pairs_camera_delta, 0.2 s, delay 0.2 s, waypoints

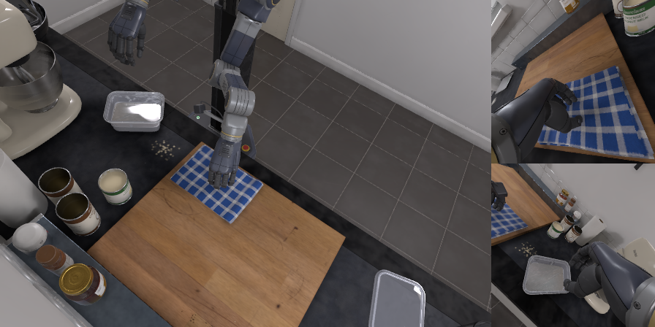R -319 -306 900, -16 64 75, -31 69 -66, 31, tips 15 24 124, 21 69 125, 4 71 125, -12 71 122, -27 75 110. L -83 35 927, -12 53 84, 25 -80 55, 32, tips 15 -25 124, 21 -70 125, 4 -73 126, -12 -66 122, -27 -68 109. Camera 1754, 12 -54 -83

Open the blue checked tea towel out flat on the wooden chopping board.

R: position x=+0 y=+0 z=+0 rotation rx=+0.2 ry=+0.1 rz=+0.1 grip=+1 thumb thumb_x=-1 thumb_y=-1 thumb_z=+1 index index_x=+0 index_y=+2 index_z=+0 middle middle_x=+0 middle_y=+0 middle_z=+0 ring ring_x=+0 ring_y=-1 ring_z=+0 little little_x=+0 little_y=-3 little_z=+0 | L: position x=-13 y=-15 z=-9 rotation rx=+1.2 ry=-7.6 rz=-12.3 grip=+11 thumb thumb_x=+0 thumb_y=+7 thumb_z=+0 index index_x=+0 index_y=-5 index_z=+0 middle middle_x=+0 middle_y=-3 middle_z=+0 ring ring_x=+0 ring_y=-10 ring_z=+0 little little_x=+0 little_y=-10 little_z=+0
